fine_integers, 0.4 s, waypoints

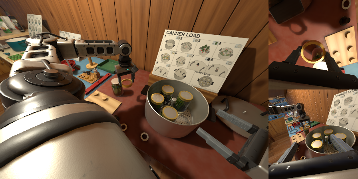R 355 -4 255, 17 97 -17, 99 -17 0, 105. L 345 421 153, 0 0 -100, -96 29 0, 72. Base. Head 49 45. Camera 94 61 519, 47 53 -70, 75 -66 0
35517,-442,25488,-14726,-12380,-12354,10542,34539,42061,15336,-18763,25168,-21,7195,0,0,0,8508,7797

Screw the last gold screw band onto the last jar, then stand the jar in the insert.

35523,-443,25481,-14728,-12379,-12353,10542,33867,44307,16097,-26744,16457,8,6198,2,6,3,8505,7797
